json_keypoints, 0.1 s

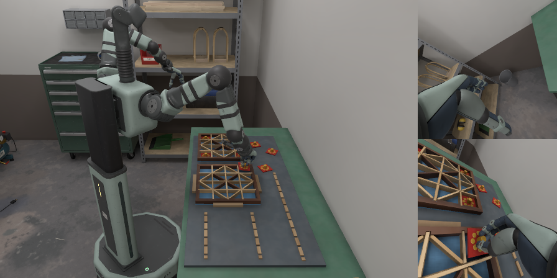R 335 -468 62, 0 17 -99, 100 1 0, 7, tips 13 29 105, 21 48 105, 5 49 106, -8 35 49. L 483 183 253, 0 0 -100, -100 0 0, 81, tips 13 10 103, 18 -89 104, 3 -89 105, -11 -90 102. Base. Camera -611 -1163 834, 62 61 -48, 70 -71 1
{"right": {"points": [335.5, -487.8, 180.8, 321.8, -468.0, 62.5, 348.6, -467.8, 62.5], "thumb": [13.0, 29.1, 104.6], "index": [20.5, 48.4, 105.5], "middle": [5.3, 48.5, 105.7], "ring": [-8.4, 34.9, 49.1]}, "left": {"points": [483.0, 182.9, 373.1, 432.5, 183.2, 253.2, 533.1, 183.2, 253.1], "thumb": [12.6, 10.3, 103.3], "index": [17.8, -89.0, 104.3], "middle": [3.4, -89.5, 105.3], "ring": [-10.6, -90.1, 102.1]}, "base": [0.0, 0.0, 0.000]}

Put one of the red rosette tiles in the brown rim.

{"right": {"points": [331.9, -491.0, 179.2, 324.4, -470.0, 60.8, 344.4, -469.5, 61.3], "thumb": [13.8, 36.5, 102.0], "index": [19.3, 44.9, 104.4], "middle": [5.1, 44.9, 103.6], "ring": [-8.4, 34.9, 49.0]}, "left": {"points": [482.9, 183.0, 373.2, 432.3, 183.1, 253.3, 532.9, 183.1, 253.1]}}
